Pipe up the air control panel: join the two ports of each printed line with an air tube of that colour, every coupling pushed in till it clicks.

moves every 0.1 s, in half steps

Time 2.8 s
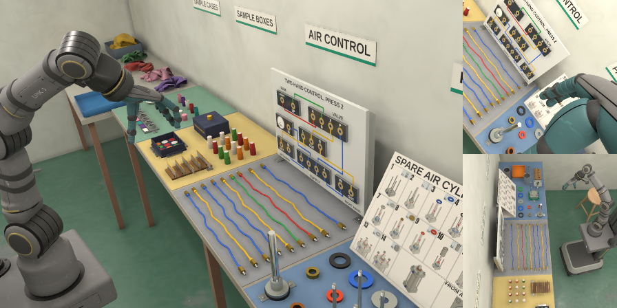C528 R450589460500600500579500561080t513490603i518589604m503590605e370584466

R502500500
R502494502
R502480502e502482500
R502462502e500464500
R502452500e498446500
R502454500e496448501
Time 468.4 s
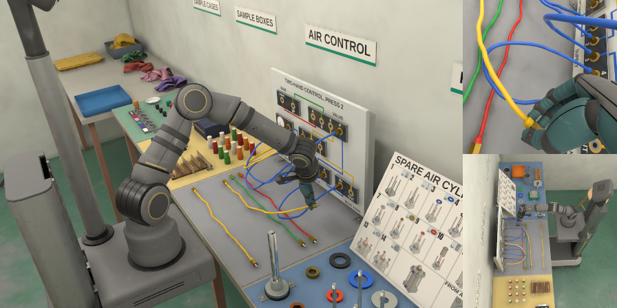C528 R535691527515595474502526597009t512529604i518550605m503551604e464598512

R549484539488440490500t502515494i499490496m501495498
R562492544488442490500
R573500546490444492500t502516494i500489496
R577510543494452493500t501516494
R571514536497462495500
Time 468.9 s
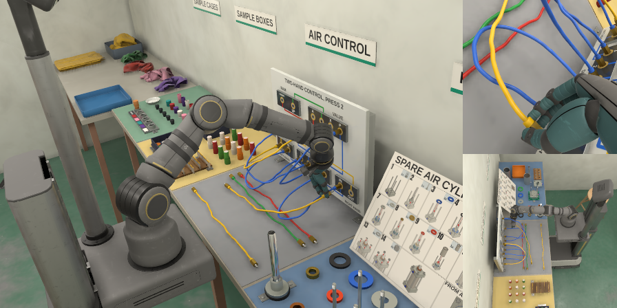C528 R547690536531592475466535588008t513529604i518550605m504551604e473609515

R548512525
hold
hold
R502498500
hold
hold
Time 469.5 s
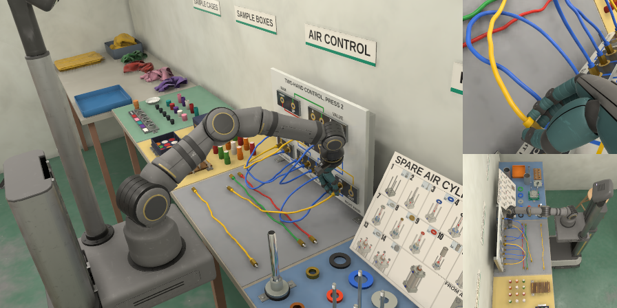C528 R554692540535591478459536584008t513529604i518550605m504551604e478616514

R509508492500494502500
R518518486499488504500
R527526482499484506500
R534526485499484506500
R534518495
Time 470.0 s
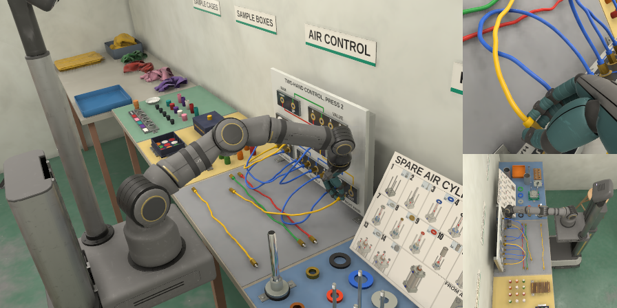C528 R558695537533592481451535580008t513529604i518550605m504551604e483622511

R531510504500494502500
hold
hold
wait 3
Rt501513495i499492497m499497498
R502498502t501511496i499493498m499498499
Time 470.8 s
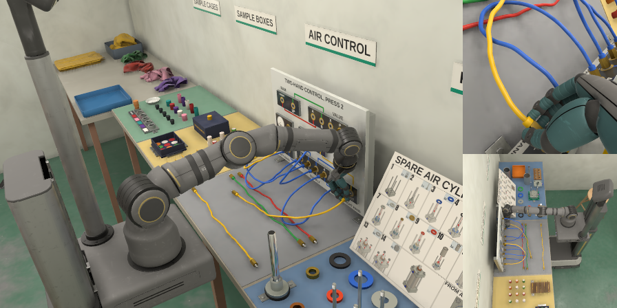C528 R561696538533593481449534579008t513529604i518550605m504550604e487630507

R502494502t501510497i499494498
R501492504t501508497i499495498
R501488504t500507498m500498499
R499488504i499495498
R500488502t500506498
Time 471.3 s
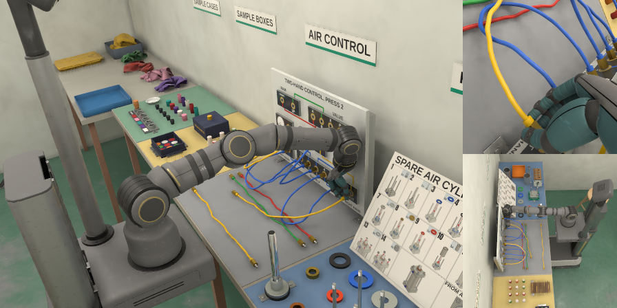C528 R561695538533593481449534579009t513529604i518551605m503551605e487630508

R500490502i500495499
hold
R502494502t499505499
hold
hold
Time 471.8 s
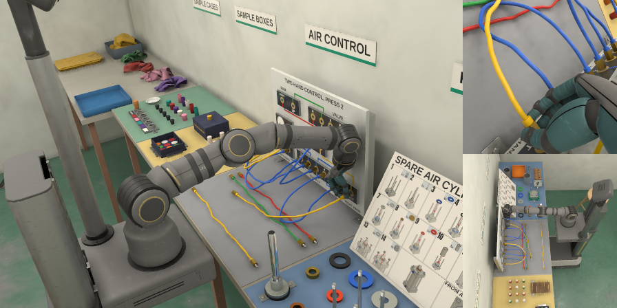C528 R560694539533593481449534579009t513529604i519551605m503552605e487629508

R502496500
hold
hold
hold
R504496499502504498500t500513495i499490496m500495498
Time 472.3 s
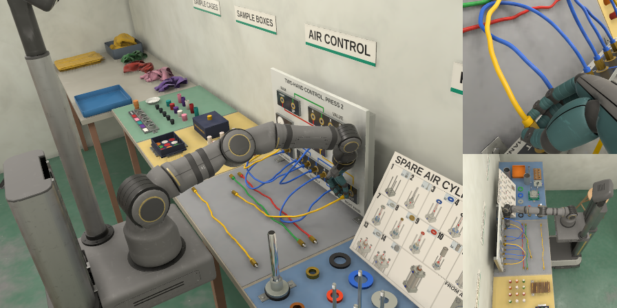C528 R560694539533593481449534579009t513529604i519551605m503552605e487629508

R504496499502508498500t502524489i498483493m501491496
R506496501504510497500t503529484i498479490m501489494
R508496500501510496500t503528485
R511496502501508496500t503528485i499478489m500488494
R511496502t504528485i498478490m500489496
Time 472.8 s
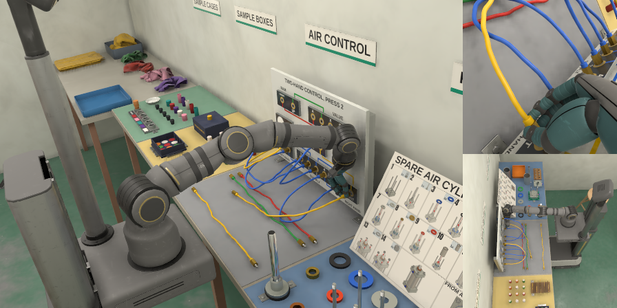C528 R561694539533592480454534582007t513532603i518551605m504552604e486628509

R511498502
R513498501
R511498502t504529484m500487495
R511498502
hold
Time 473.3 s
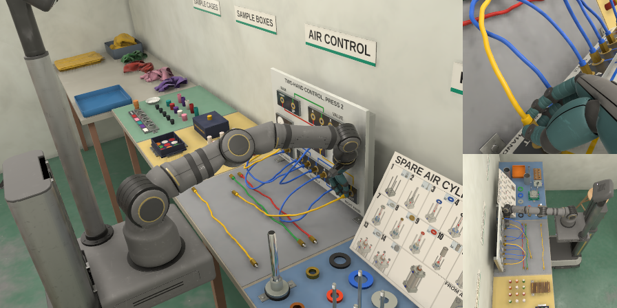C528 R562694539533592480455534582006t515532603i521551605m504552605e486629508

hold
R510498500
hold
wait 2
R505500497t502529484i495477489
R501500496t501521490i496483492m500491496
